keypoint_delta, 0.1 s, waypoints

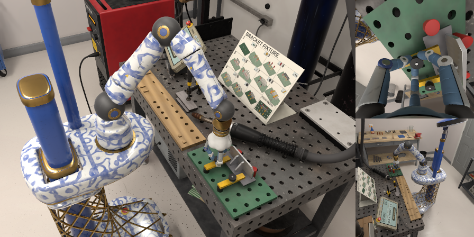R 159 964 848, -1 100 0, 89 1 -46, 20, tips 0 -15 146, 21 3 145, -15 9 145. Base. Camera 1031, 0 66 75, 100 0 0

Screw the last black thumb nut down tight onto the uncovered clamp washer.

R504499498523500502481499498t500525485i462495477m528483479
